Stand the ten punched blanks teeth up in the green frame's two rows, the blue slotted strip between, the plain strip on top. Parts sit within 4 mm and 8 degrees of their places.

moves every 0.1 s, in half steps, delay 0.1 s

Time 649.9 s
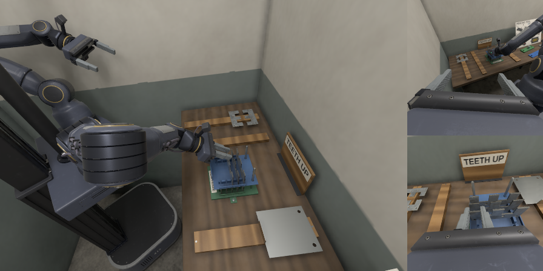C545 R514636361582557507509500400024e461552297 L401565428588543479471514405110e276533415

hold
R500498500
R496492499
R488482498
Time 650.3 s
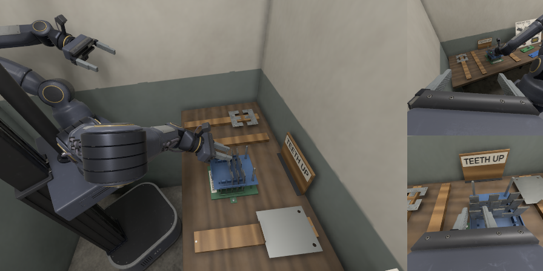C545 R514636361582557507509500400034e460552297 L401565428588543479471514405110e276533415

R482468504
R477454513
R486454535499500504496
R505466561499500508500
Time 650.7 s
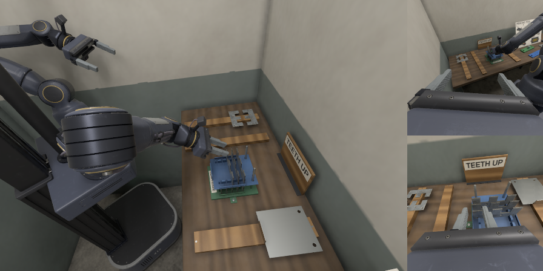C545 R511628364581558507509500400034e457543301 L401565428588543479471514405110e276533415

R530486588500500513500
R548506609499500516500e574538569
R555522619498500518500e586558579
R557534620498500520500e580566583
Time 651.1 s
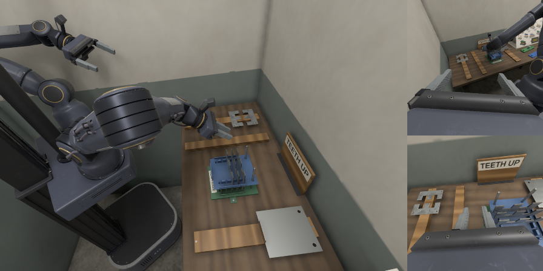C545 R519628385574567506508500400030e470548315 L401565428588543480471514405110e276533415

R557542622498500520500e572572593
R554550617498500518500
R548552609499500516500
R541552593499500515500
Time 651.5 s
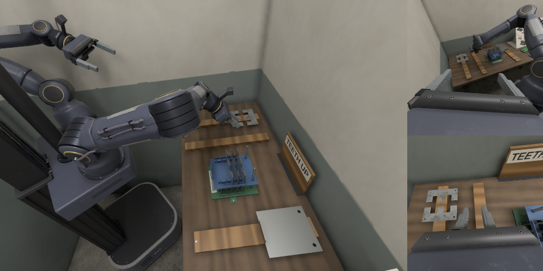C545 R531638409564577505508499400030e483563335 L401565429588543480471514405110e276533415

R532544576501500511500
R524538561502500507500
R518528542501500503500
R510518527
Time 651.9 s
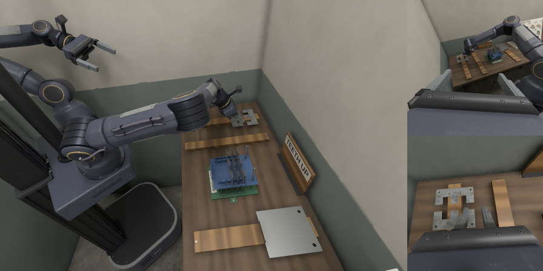C545 R536647423559581505508500400030e486573348 L401565429588543480471514405110e276533415

R506508513
hold
hold
R499498497
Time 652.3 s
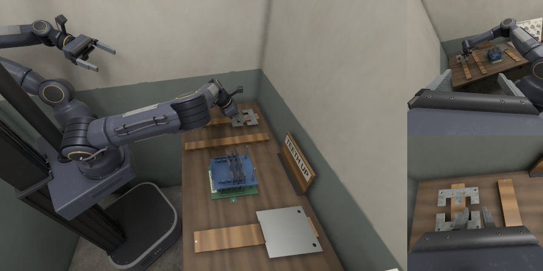C545 R537648425559580505508500400030e486574350 L401565429588543479471514405110e276533415

hold
R496504499
R494512498
R494522498
R496528499
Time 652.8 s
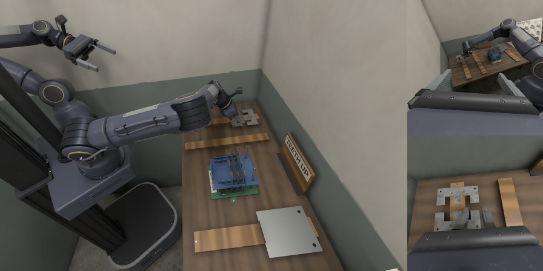C545 R536651425559580505508500400030e486575350 L401565429588543479471514405110e276533415

R498530499e504524501
R504528501e504526501
R508522501
R506518500
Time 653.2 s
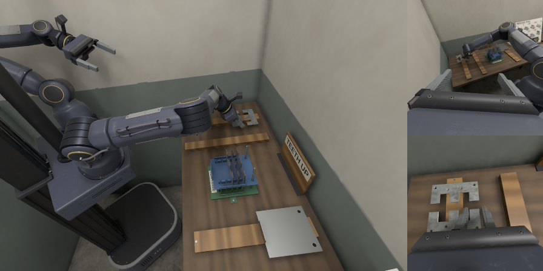C545 R537657425559580505508500400030e487580351 L401565429588543479471514405110e276533415

R504512499500500500470
hold
hold
hold
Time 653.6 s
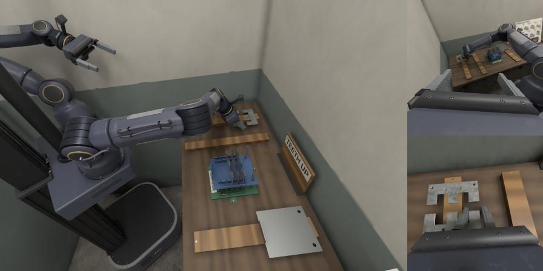C545 R538659425559580505508500400030e487581352 L401565429588543479471514405110e276533415

hold
hold
R498492499
R496482499
R482472498
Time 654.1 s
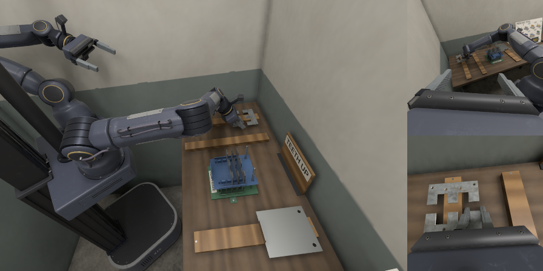C545 R538659425559580505508500400024e487581352 L401565429588543479471514405110e276533415

R460468495
R436476490
R418488488
R413502488
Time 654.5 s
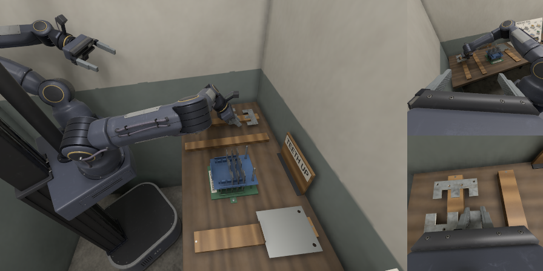C545 R529653423559580505508500400024e486575349 L401565429588543479471514405110e276533415

R422510489
R437514492e501504496
R452516493e502512501
R468518496
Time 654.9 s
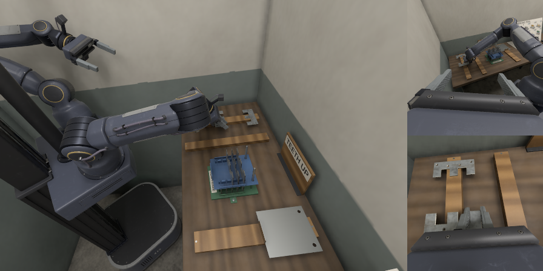C545 R514656422559580505508500400024e486575349 L401565429588543479471514405110e276533415

R484516497500498500500
R494510498500498500510
R498504499500500500509
hold
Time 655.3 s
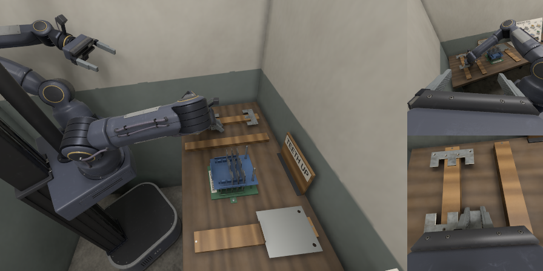C545 R511659421559580505509500400025e487576349 L401565429588543479471514405110e276533415

R498498499
R499498497500500506500
R499500497499500516500
R497502497496500537500
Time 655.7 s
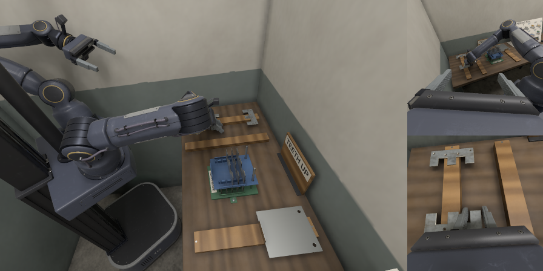C545 R511659421557582505509500400033e487576348 L401565429588543479471514405110e276533415

R492502498494500557500e502510482
R492500498493500573500e505530491
R490500499494500582500e506548506
R487500500495500585500e505558529
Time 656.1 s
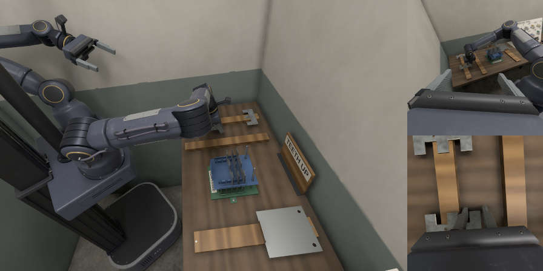C545 R510659421518598500509499400033e487581347 L401565429588543479471514405110e276533415

R485498501495500578500e502564551
R489496501495500566500
R492496499496500549500
R494498498497500528500
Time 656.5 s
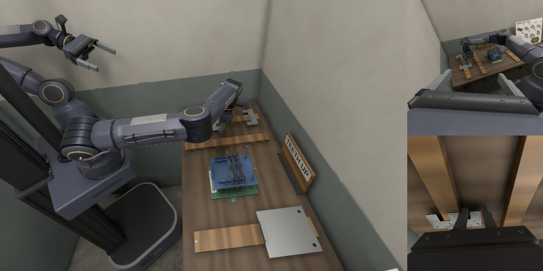C545 R508659421466594497509500400033e487593358 L401565429588543479471514405110e276533415

R496498499498500512500
R499498497
hold
hold
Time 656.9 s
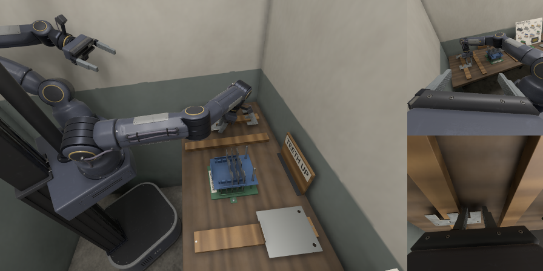C545 R508659421458591496509500400033e487594361 L401565429588543479471514405110e276533415

hold
R500498500500500500467
hold
hold
hold
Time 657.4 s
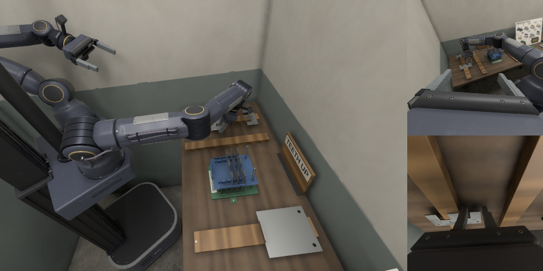C545 R508659421458590496509500400025e487594361 L401565429588543479471514405110e276533415

hold
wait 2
R494488498
R489476494501500498500
R484456478501500492500
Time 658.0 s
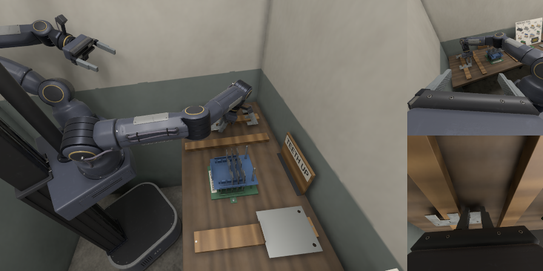C545 R507658421458591496509500400024e487593360 L401565429588543479471514405110e276533415

R483442456502500486500
R488438433503500472500
R494442416506500458500
R501444401505500445500
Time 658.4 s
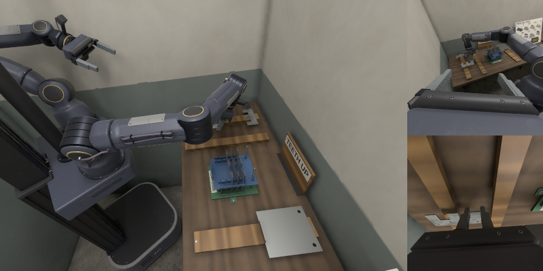C545 R505647411472596497509500400024e487579339 L401565429588543479471514405110e276533415

R502444391506500437500e448400359
R506444380505500428500e424396359
R505448375506500424500e404398369
R508452372506498424500e387402383
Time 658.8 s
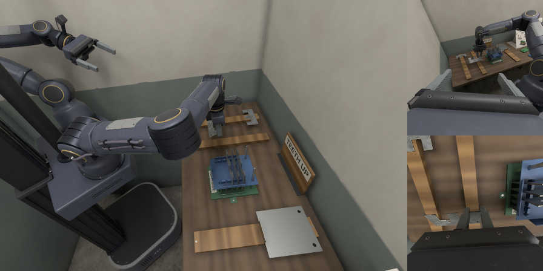C545 R507636388520598501508500400024e472558310 L401565428588543479471514405110e276533415

R508458374505498426500e381420400
R508464379504498430500e388452411
R507472389505498434500e403494411
R508476398505498441500e417548401
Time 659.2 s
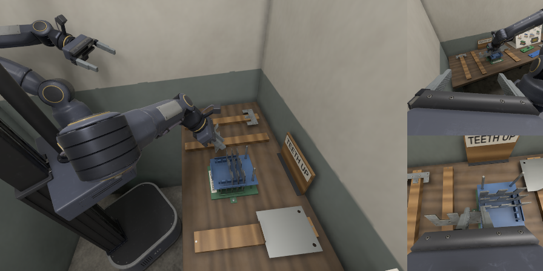C545 R509628362566575506509500400024e450547291 L401565428588543479471514405110e276533415

R511484403505500447500
R510488404505502453500
R507502420502500467500
R505514441500500481500
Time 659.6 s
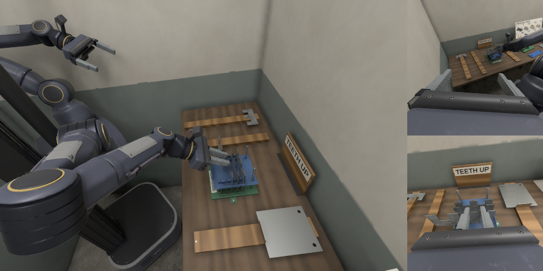C545 R511626342588548508509500400024e433563272 L401565428588543479471514405110e276533415

R504520468501500492500
R502518486
R501510496
hold
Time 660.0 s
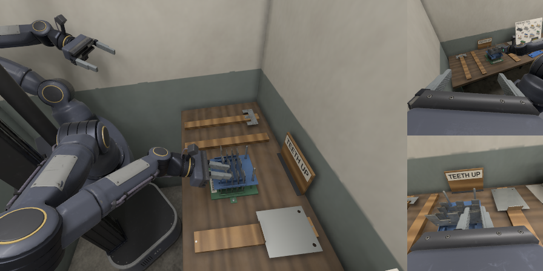C545 R512629336590543508509500400024e428569268 L401565428588543479471514405110e276533415

hold
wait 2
R499498504
R501498504
hold
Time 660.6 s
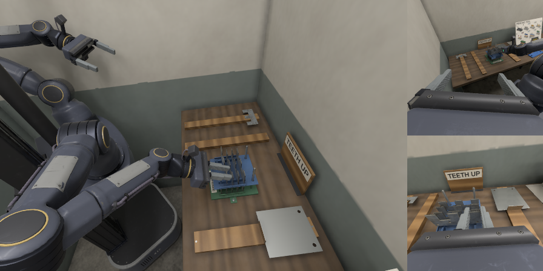C545 R512630336590543508509500400024e429569269 L401565428588543479471514405110e276533415

hold
hold
R497504501501500498500
R497510501
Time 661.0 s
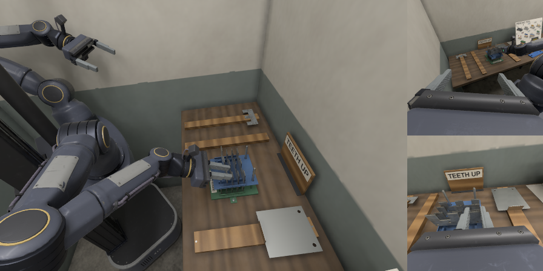C545 R512630336590542508509500400024e429570268 L401565428588543479471514405110e276533415

R497516501
R499520502
R499518502
R499514502
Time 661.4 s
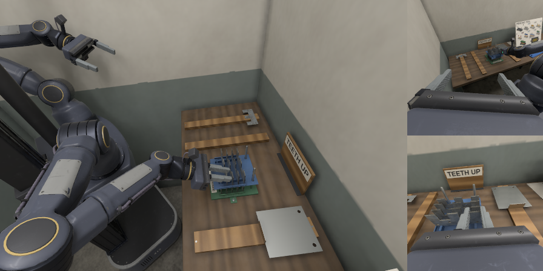C545 R512633336591541509509502400024e429576267 L401565428588543479471514405110e276533415

hold
hold
hold
hold
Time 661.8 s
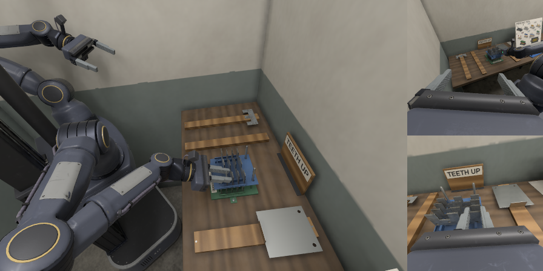C545 R512634336591541509509503400024e429577267 L401565428588543479471514405110e276533415

hold
hold
hold
R500496500
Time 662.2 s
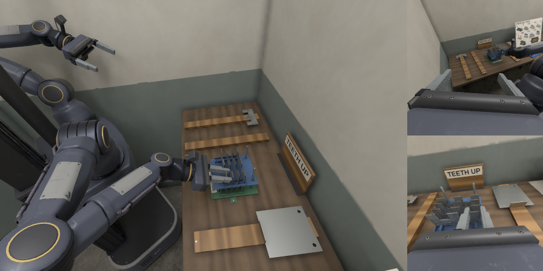C545 R512634336591541509509503400024e429577267 L401565428588543479471514405110e276533415

R500488500
R501486498
R500492500
R498502499
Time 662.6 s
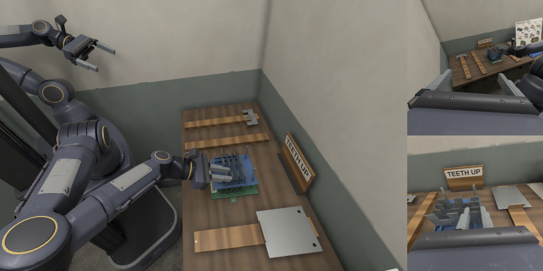C545 R512632336590542508509500400024e429573268 L401565428588543480471514405110e276533415

R497508501
R499510502
R499510502
hold
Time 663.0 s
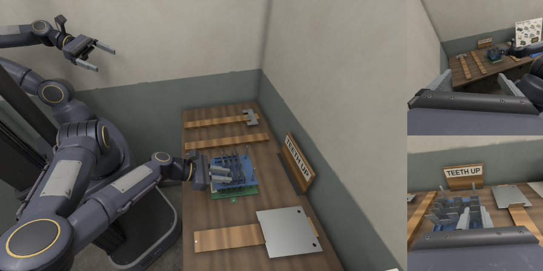C545 R512634336590542508509500400024e430576267 L401565428588543479471514405110e276533415

hold
hold
hold
hold
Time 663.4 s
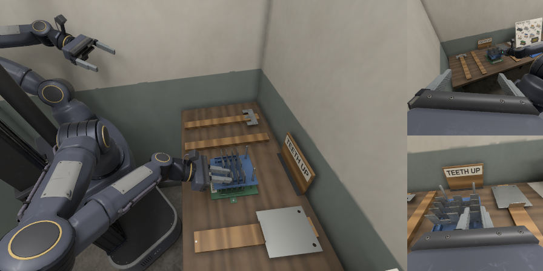C545 R512634336591542508509500400024e429577267 L401565428588543479471514405110e276533415

hold
hold
hold
hold
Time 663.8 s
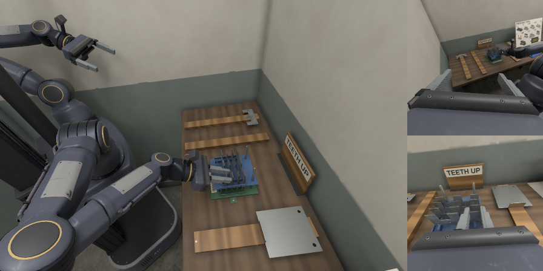C545 R512634336591542508509500400024e429577267 L401565428588543479471514405110e276533415

hold
hold
hold
hold
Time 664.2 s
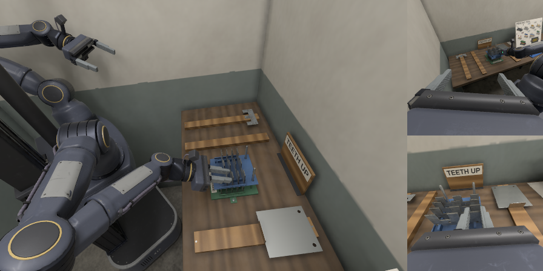C545 R512634336591542508509500400024e429577267 L401565428588543479471514405110e276533415

hold
hold
hold
hold
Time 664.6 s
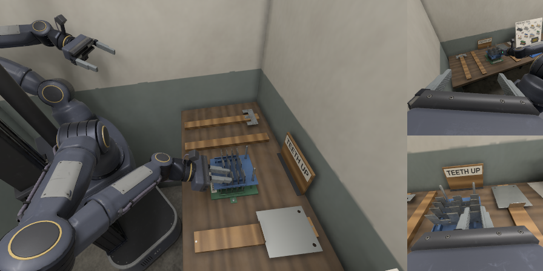C545 R512634336591542508509500400024e429577267 L401565428588543479471514405110e276533415

R499498502500500500500
hold
hold
hold
hold
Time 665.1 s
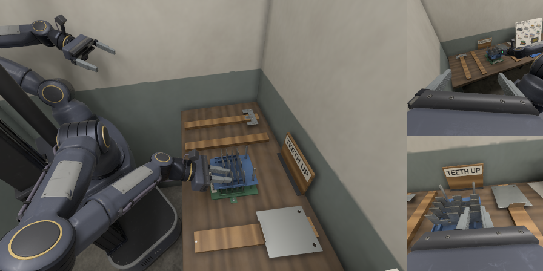C545 R512635336590542508509500400024e430576267 L401565428588543479471514405110e276533415

R500500500500500500511
hold
hold
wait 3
R496494501
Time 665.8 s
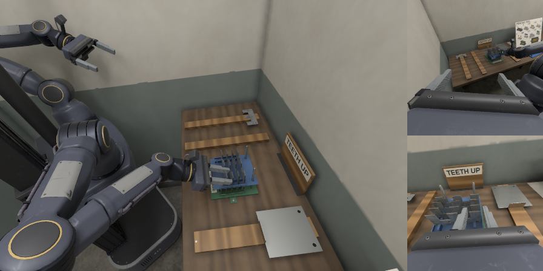C545 R512635336590542508509500400035e430576267 L401565428588543479471514405110e276533415

R487488500
R477474505497500501500
R467460512496498501500
R470450532485492501496
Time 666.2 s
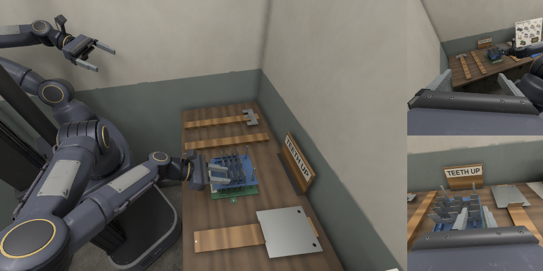C545 R509631336590542508509499400035e427570268 L401565428588543479471514405110e276533415

R483456558470486503500
R502466585446474503500
R517480600424462507500
R528488606411452507500
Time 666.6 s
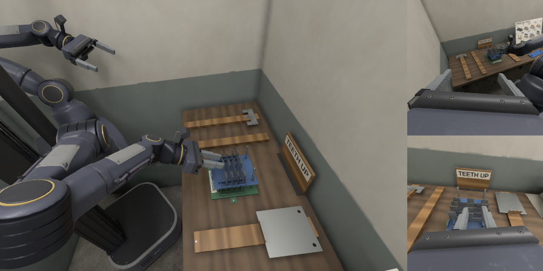C545 R506623349588546508523473407031e445551284 L401565428588543480471514405110e276533415

R534492608407446507500e587426634
R536500607408442510500e569456617
R537506605410440510500e560476606
R540510604411438509500e556492598
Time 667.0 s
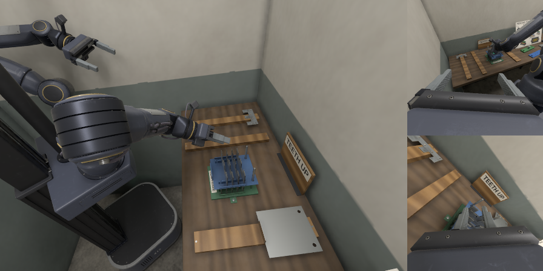C545 R514623371582556507553427457031e460540309 L401565428588543480471514405110e276533415

R542514602413434509500e552504593
R545518601415432510500e547512589
R545520599417430510500e543518586
R546526597419426509500
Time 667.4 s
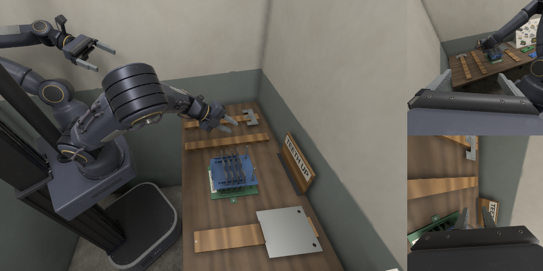C545 R523626392575566506561427532031e470542328 L401565428588543480471514405110e276533415

R547530593421424510500
R548534590423422510500
R550538586427422510500e533548578
R550544578436428508500e531558571
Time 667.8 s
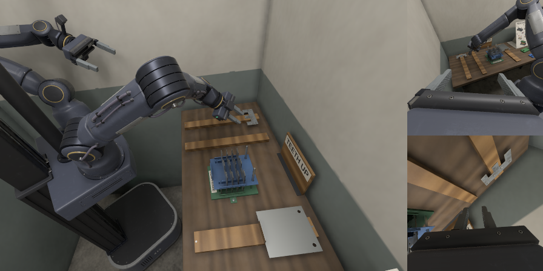C545 R534633411567574505531467589031e478550346 L401565429588543480471514405110e276533415

R548548566451442507500e527562566
R543548550467460504500e521558551
R534544532480478502500
R523536514491488501500
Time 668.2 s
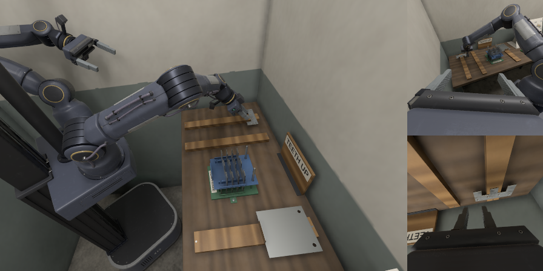C545 R543643424562579504496497600031e482562358 L401565429588543480471514405110e276533415

R513524506
R509512499
hold
hold
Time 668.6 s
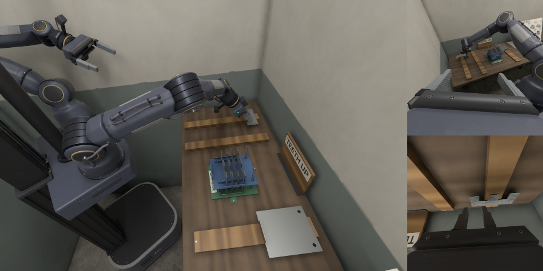C545 R546648426561579505493500600031e483565359 L401565429588543479471514405110e276533415

hold
hold
R498498499
R496498499
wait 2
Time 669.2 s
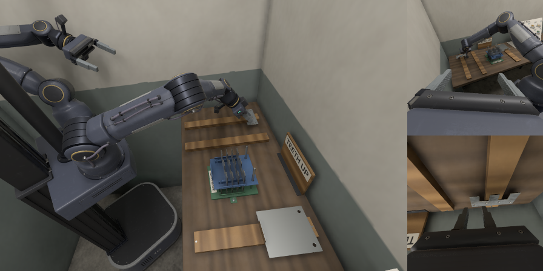C545 R546648425561579505493500600031e483565359 L401565429588543479471514405110e276533415

R499498497498500499500
hold
R498498499
R496504499
R494512500
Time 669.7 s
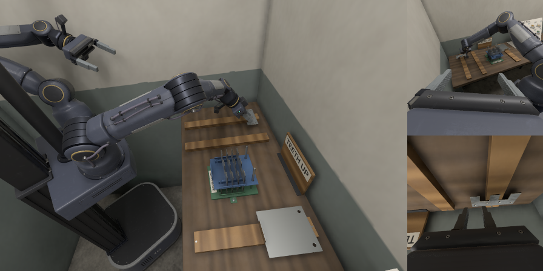C545 R546648425561579504493500600031e483565359 L401565429588543479471514405110e276533415

R494522500
R494528498
R499530497
R504528499
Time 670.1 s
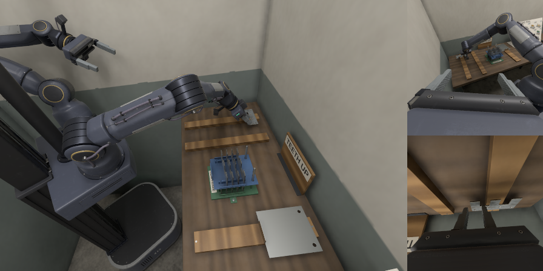C545 R545653425561579504493500600031e484568360 L401565429588543479471514405110e276533415

R508524501
R508518501
R506512500500500500469
hold
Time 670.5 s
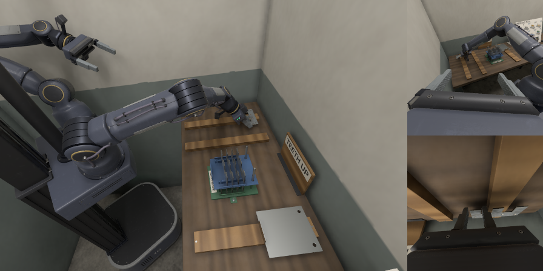C545 R547658426561579504493500600031e484571362 L401565429588543479471514405110e276533415

hold
hold
hold
hold
